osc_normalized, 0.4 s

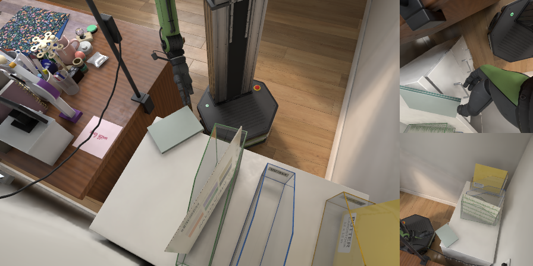R 211 -362 10, 98 -16 -9, -7 15 -99, 47, tips 15 16 125, 23 78 126, 6 78 125, -10 40 66. Camera 777 -441 794, -45 9 -89, 35 93 -8

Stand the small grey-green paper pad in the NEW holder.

[0.124, -0.025, -0.012, -0.095, -0.048, 0.071, 0.01, 0.000, 0.000, 0.000, 0.000, 0.000, 0.000, 0.000, 0.000, 0.000, 0.000, 0.000, 0.000]
